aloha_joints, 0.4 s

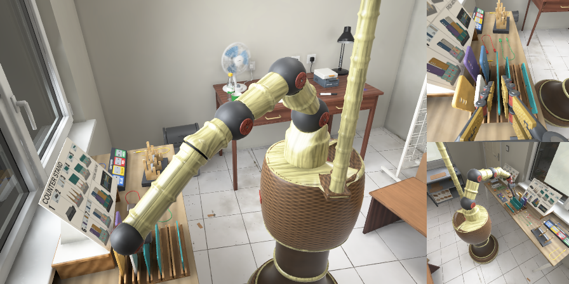R joints -40 38 59 27 -39 82 -48, 631 273 87, 15 -69 -71, -97 -23 1, 17. Torso joints 301. Base. Camera 325 1002 871, 5 -86 -51, -100 -3 -6
[-0.694, 0.671, 1.036, 0.464, -0.689, 1.434, -0.843, 0.13, 0.301, 0.000, 0.000, 0.000]

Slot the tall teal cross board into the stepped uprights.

[-0.681, 0.698, 1.041, 0.464, -0.698, 1.404, -0.833, 0.13, 0.301, 0.000, 0.000, 0.000]
